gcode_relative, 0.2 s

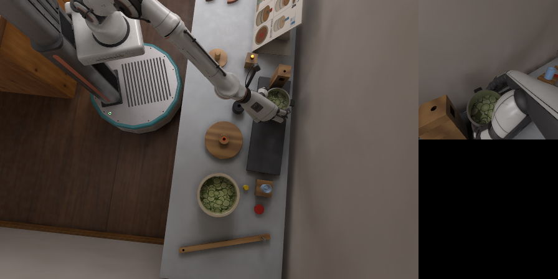R 711 -479 114, 59 28 -76, 42 -91 0, 104, tips 21 5 177, 34 130 178, 9 131 178, -14 61 80, -31 59 72. Base. Camera 347 -760 1209, 4 16 -99, 98 -20 1

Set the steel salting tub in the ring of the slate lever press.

G91 G1 X-0.3 Y-0.5 Z-1.5 A0.0 B0.0 C0.0 S89.4
